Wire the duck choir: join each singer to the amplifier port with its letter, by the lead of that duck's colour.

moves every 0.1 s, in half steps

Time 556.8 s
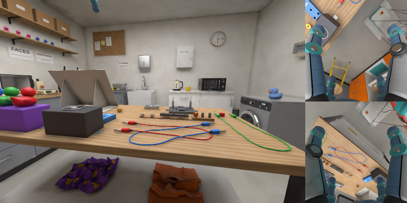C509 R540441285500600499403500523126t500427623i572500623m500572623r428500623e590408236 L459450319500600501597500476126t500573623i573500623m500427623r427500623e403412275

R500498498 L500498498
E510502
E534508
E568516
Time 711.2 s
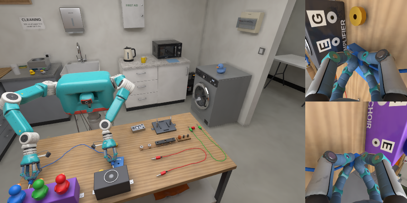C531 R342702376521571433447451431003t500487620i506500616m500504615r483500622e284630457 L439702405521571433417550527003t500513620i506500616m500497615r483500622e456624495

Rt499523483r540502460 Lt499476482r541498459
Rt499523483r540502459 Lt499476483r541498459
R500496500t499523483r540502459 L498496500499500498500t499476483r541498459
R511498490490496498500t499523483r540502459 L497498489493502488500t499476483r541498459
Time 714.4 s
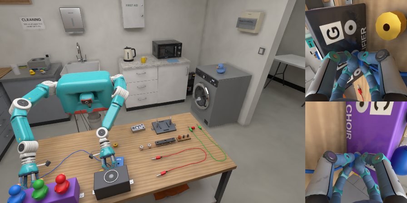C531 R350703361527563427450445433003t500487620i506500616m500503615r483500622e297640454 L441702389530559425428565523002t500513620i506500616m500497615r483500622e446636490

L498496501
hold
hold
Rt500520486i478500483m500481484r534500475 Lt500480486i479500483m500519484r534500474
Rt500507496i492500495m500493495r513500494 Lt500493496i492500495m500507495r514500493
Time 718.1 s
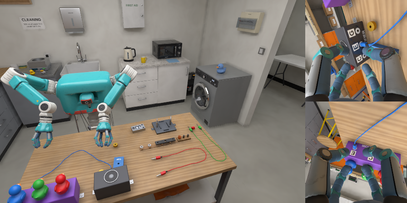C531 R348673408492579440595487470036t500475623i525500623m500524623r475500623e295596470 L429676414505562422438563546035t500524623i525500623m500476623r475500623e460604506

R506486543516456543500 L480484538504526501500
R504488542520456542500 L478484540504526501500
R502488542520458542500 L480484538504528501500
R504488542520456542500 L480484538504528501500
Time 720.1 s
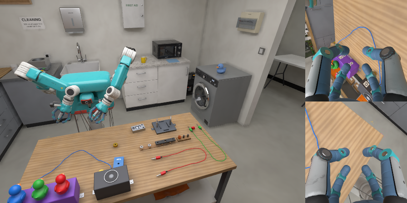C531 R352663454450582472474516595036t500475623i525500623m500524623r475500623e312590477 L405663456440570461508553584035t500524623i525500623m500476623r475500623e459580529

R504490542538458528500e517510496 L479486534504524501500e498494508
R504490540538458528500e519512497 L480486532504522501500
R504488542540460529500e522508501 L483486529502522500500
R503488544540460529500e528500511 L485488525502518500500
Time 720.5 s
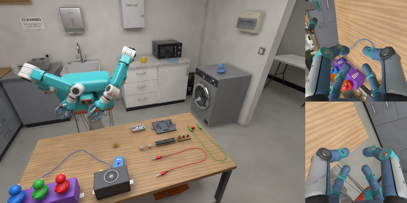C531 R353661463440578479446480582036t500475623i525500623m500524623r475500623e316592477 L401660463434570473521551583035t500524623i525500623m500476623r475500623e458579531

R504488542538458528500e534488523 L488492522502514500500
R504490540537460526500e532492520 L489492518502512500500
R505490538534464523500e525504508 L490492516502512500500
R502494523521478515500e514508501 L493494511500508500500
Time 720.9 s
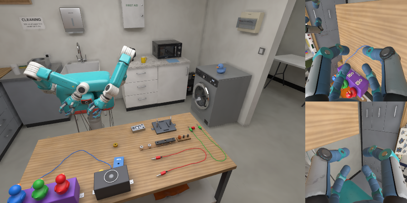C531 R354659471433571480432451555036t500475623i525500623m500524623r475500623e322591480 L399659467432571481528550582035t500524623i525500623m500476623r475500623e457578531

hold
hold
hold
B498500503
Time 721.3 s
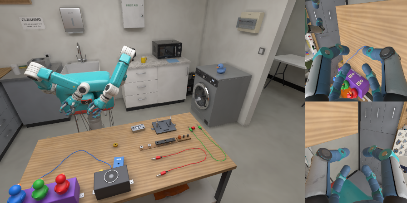C531 R353659471432571481433450554036t500475623i525500623m500524623r475500623e323591480 L399659467432571481529550581035t500524623i525500623m500476623r475500623e457578531

B493500511
R499496504 B485500524
B477500539
R500494508 L500494508 B470500554
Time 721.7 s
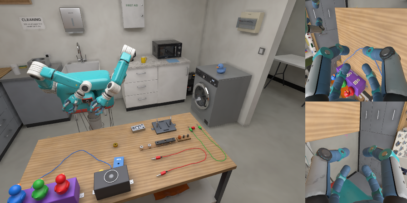C531 R356659478433571477430450551036t500475623i525500623m500524623r475500623e324591485 L401659476433570477524550583035t500524623i525500623m500476623r475500623e456578541

B463500568
R502498501 L501498503 B458500579
R501498503500498500500 L501498503 B454501588
B451501596
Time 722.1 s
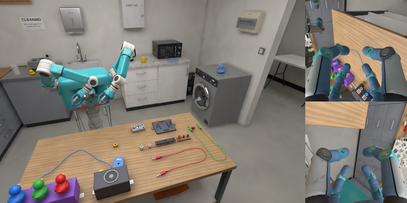C531 R363659496438571466422450537036t500475623i525500623m500524623r475500623e330592496 L408659502438570466510550586035t500524623i525500623m500476623r475500623e451578573

R499498502 B450502601
L499498502 B451503604
B452504603
B455505600
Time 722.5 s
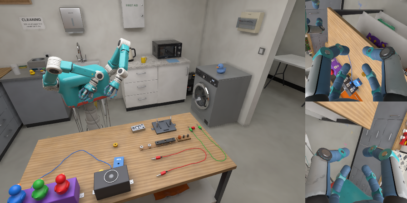C531 R368659518447571453416450520036t500475623i525500623m500524623r475500623e336592511 L411659533447570453491550586035t500524623i525500623m500476623r475500623e438578612

B460507594
B466508586
B472509577
B479510566
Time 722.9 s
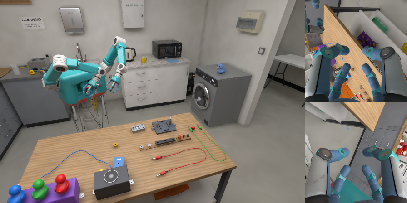C531 R370659533455571445414450507036t500475623i525500623m500524623r475500623e339592523 L410659555455570446478551583035t500524623i525500623m500476623r475500623e423578639

L500498497 B487511553
R500498497 B495512540
L503500497 B504513529
B512514521
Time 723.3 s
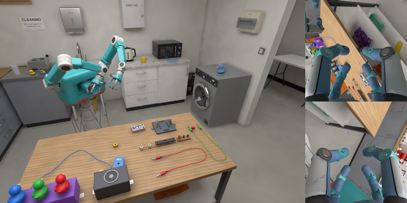C531 R377659539462571441413450496036t500475623i525500623m500524623r475500623e346591526 L414659566461571441469550580035t500524623i525500623m500476623r475500623e417578651

L500498497 B520514515
R501500497500502500500 B528514513
B535515522
B541515532
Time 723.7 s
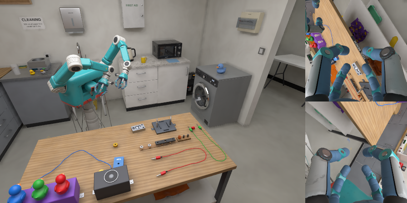C531 R395659538468571437414450487036t500475623i525500623m500524623r475500623e365591522 L429659569468571437460550576035t500524623i525500623m500476623r475500623e421578655

R504498502 B547516540
B553517546
L503500501 B557519552
B560519556
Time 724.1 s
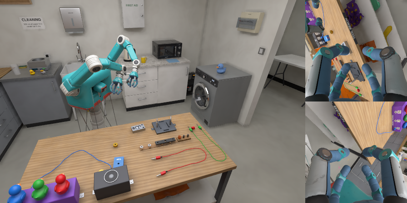C531 R428659541481571432419450470036t500475623i525500623m500524623r475500623e399592520 L455659578482571432445550567035t500524623i525500623m500476623r475500623e429578660

B562521559
B563523559
R502498502 B563524559
B561525557
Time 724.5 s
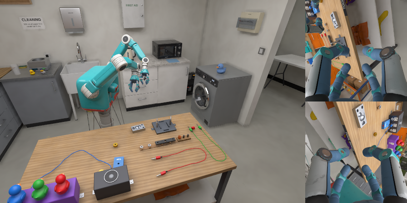C531 R465659552498571429428450452036t500475623i525500623m500524623r475500623e442592525 L483659594498571429431550552035t500524623i525500623m500476623r475500623e438578668

B558526553
B555528548
B550530541
B544531535
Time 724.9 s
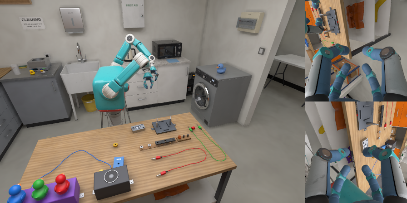C531 R495659569512571430439450438036t500475623i525500623m500524623r475500623e479592537 L504659613512570430422550537035t500524623i525500623m500476623r475500623e445578677

B538532527
B531534518
B523535509
B514536499
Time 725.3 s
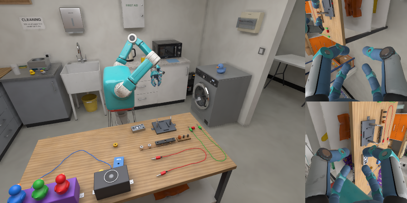C531 R511659580520571432447450432036t500475623i525500623m500524623r475500623e500592548 L515659626520570432418550528035t500524623i525500623m500476623r475500623e449578682

B505537488
L493494496 B503538481
B511537486
B525537486
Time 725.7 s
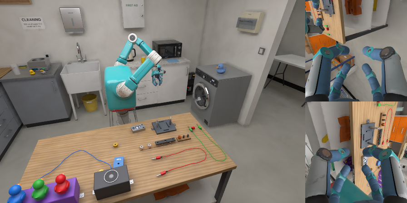C531 R514658582521571433447451431036t500475623i525500623m500524623r475500623e505591551 L517658627521570432418551527035t500524623i525500623m500476623r475500623e452578684

R511502505499500502500 B537535481
R511502499 B547534480
B555533480
B559532479
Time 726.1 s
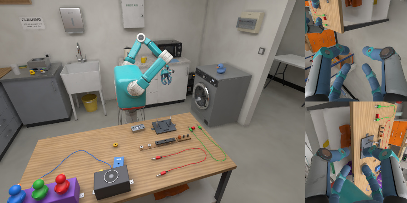C531 R537659588521571433447450431036t500475623i525500623m500524623r475500623e525592556 L540659634521571432418550527035t500524623i525500623m500476623r475500623e471578689

B558532479
B554531479
B548530479
B537530478
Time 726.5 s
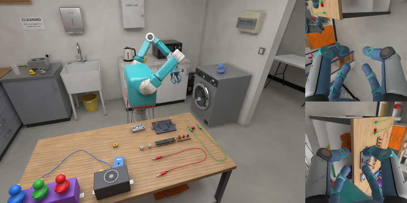C531 R559659595521571433448450431036t500475623i525500623m500524623r475500623e548591563 L562659640521571432418550526035t500524623i525500623m500476623r475500623e493578696

B524530477
B511530477
B508529477
B514528484
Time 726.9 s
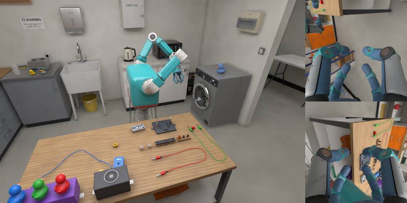C531 R563658595521571433447450431036t500475623i525500623m500524623r475500623e555591564 L566659641521571432418551527035t500524623i525500623m500476623r475500623e501578698

B525528484
B535527481
B544526479
B552525479
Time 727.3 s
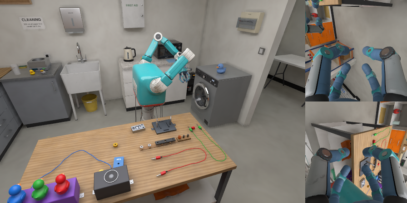C531 R581659601521571433448450431036t500475623i525500623m500524623r475500623e570592569 L583659646522571433418550526035t500524623i525500623m500476623r475500623e514578702

B558524479
B563523479
B566522479
B567521480
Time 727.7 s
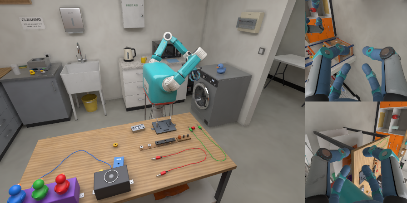C531 R607659609521571433448450431036t500475623i525500623m500524623r475500623e595591577 L610659654522571433418550526035t500524623i525500623m500476623r475500623e540578709

B566520479
B562519479
B556518478
L497496497 B549517478
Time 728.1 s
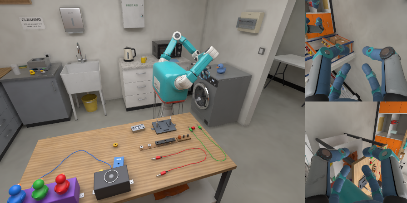C531 R632659616522571433449450430036t500475623i525500623m500524623r475500623e621591584 L635659662522571433417550526035t500524623i525500623m500476623r475500623e565578717

B541517478
B532516478
B521516477
B510516476
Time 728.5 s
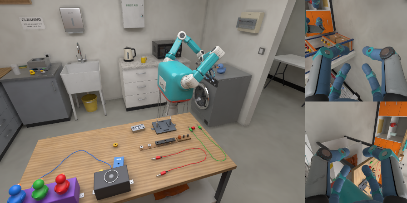C531 R644659619521571433448450431036t500475623i525500623m500524623r475500623e635591588 L647659665522570432417550526035t500524623i525500623m500476623r475500623e579578721

B506516473
B509515477
B517514469
B524513452
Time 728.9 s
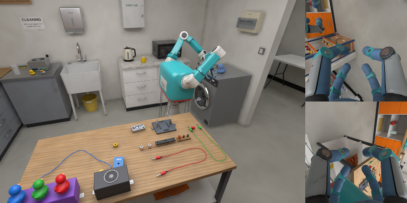C531 R648659618520571432446450432036t500475623i525500623m500524623r475500623e639591588 L653659664520570432419551529035t500524623i525500623m500476623r475500623e587578721

R504500499 B531511433
R501498496 L501498496 B538509420
R501498496 B545506412
L504500499 B551503403
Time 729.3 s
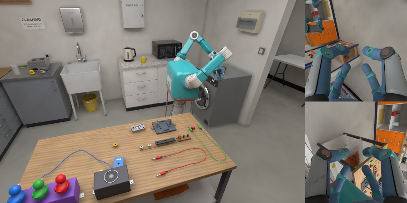C531 R663659608509571430436450441036t500475623i525500623m500524623r475500623e649591581 L675659653509570430424551541035t500524623i525500623m500476623r475500623e615578720

B555500397
B558497397
B560493404
B562491412
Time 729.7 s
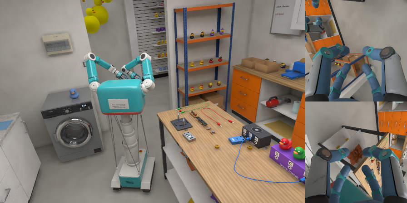C526 R450681766570571489538450422036t500475623i525500623m500524623r475500623e472613745 L411681789570570489440550438035t500524623i525500623m500476623r475500623e328600749

L502498500 B563488421
B562487433
B559485444
B556484453
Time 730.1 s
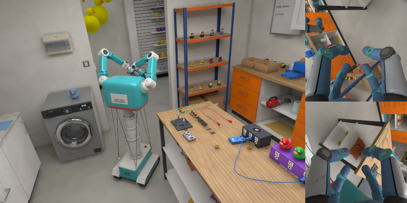C526 R474681779565571471517450415036t500475623i525500623m500524623r475500623e490613752 L442681811565570472426550455035t500524623i525500623m500476623r475500623e353600795

B551482460
B546481467
B541479474
B534478482
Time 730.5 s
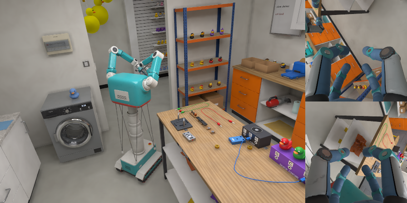C526 R492681786559571462504450414036t500475623i525500623m500524623r475500623e504613756 L465681823560571462420550468035t500524623i525500623m500476623r475500623e376600822

L496496498 B526477492
R498496497 B518476502
R495496496 B509475513
hold
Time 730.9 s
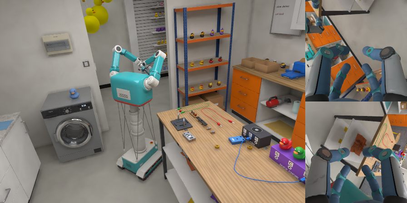C526 R497681790558571460502450414036t500475623i525500623m500524623r475500623e509614759 L471681828559571460419550470035t500524623i525500623m500476623r475500623e385600831

hold
hold
hold
hold
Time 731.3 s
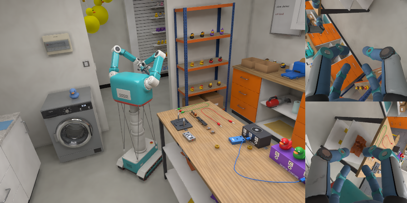C526 R496681791559571461503450414036t500475623i525500623m500524623r475500623e509614761 L470681828559571461419550469035t500524623i525500623m500476623r475500623e383600830

hold
hold
hold
hold
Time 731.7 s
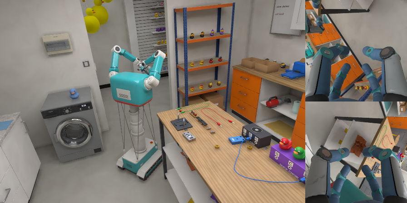C526 R496681791559571461503450414036t500475623i525500623m500524623r475500623e509614761 L470681828559571461419550469035t500524623i525500623m500476623r475500623e383600830

B500500500
B502500497
B508500489
B515500479
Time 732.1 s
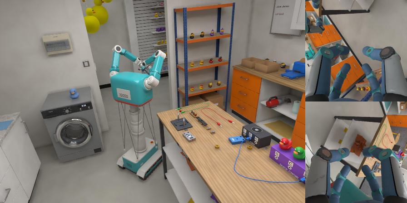C526 R499681790558571459500450413036t500475623i525500623m500524623r475500623e511614761 L474681828558570459419551471035t500524623i525500623m500476623r475500623e386600833

B522499475
B529498467
L503498500 B537497461
B543497458
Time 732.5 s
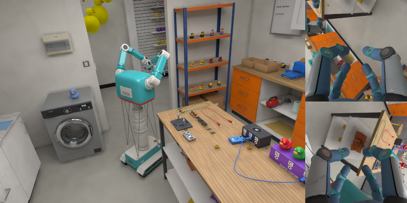C526 R514681791552571452488450414036t500475623i525500623m500524623r475500623e520614760 L495681832552570452415551483035t500524623i525500623m500476623r475500623e406600847

B547496453
R500498500 B552495446
R501498498 B556493444
B558491442
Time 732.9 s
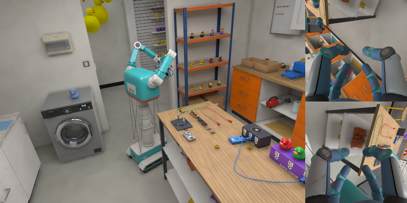C526 R539681789540571442470450419036t500475623i525500623m500524623r475500623e538614758 L528681834540571442414550501035t500524623i525500623m500476623r475500623e443600866

B559490439
B560488441
R499498497 B560486442
B558485443
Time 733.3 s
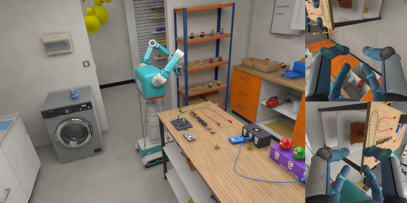C526 R565681782525571434452450428036t500475623i525500623m500524623r475500623e557614752 L566681828525570434416550522035t500524623i525500623m500476623r475500623e491600880

L499498497 B556483446
B553481452
B549480457
B545478463
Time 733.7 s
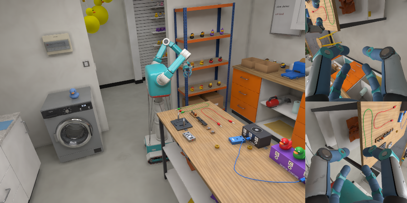C526 R586681772511571430438450440036t500475623i525500623m500524623r475500623e572614743 L596681816511571430423550539035t500524623i525500623m500476623r475500623e535600882

B540477471
B534475480
B528474488
B522473498
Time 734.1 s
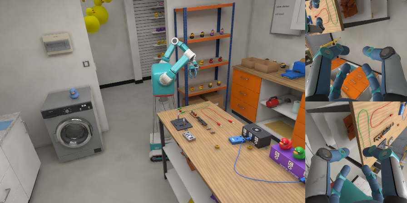C526 R597681764502571429431450448036t500475623i525500623m500524623r475500623e580614737 L613681806502571429428550548035t500524623i525500623m500476623r475500623e562600879

B516472507
R496496502
B506471514
B506472495
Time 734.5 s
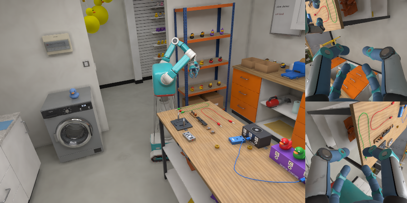C526 R599681765503571429432450447036t500475623i525500623m500524623r475500623e584614737 L613681808504570429427551547035t500524623i525500623m500476623r475500623e564600880

B508473478
R504500494 B509472475
B511472472
B513470470
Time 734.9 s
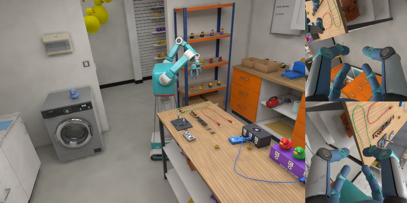C526 R598681755495571429426450456036t500475623i525500623m500524623r475500623e580614731 L618681796495570429434551555035t500524623i525500623m500476623r475500623e576600874

R500498498 B514469470
B515468465
B516467460
L500498498 B517465456
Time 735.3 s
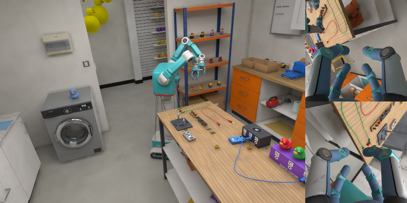C526 R597681742483571431419450469036t500475623i525500623m500524623r475500623e575614721 L624681780483570431444550566035t500524623i525500623m500476623r475500623e595600864

B518464451
B519462446
B519461442
B519459440
